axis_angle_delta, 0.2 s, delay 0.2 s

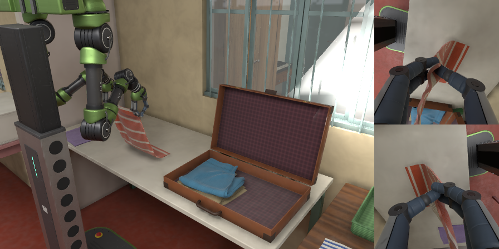R 364 -133 1093, 3 0 -100, -98 18 -3, 0, tips 0 -3 140, 12 0 142, -12 9 146. L 365 132 1093, 3 0 -100, 98 17 3, 0, tips 0 4 141, 12 -5 144, -12 -8 144. Base. Camera -662 -1357 1699, 69 61 -39, 65 -76 -2

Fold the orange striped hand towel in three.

right position: 1.2 -0.1 2.8; rotation: -0.08 -1.00 0.00 0.8; thumb: 0.0 1.9 -1.3; index: 0.0 -1.3 -0.7; middle: 0.0 -2.3 -1.2
left position: 1.1 0.0 2.8; rotation: -0.11 -0.99 0.02 1.0; thumb: 0.0 -2.1 -1.4; index: 0.0 1.7 -0.9; middle: 0.0 2.0 -1.0
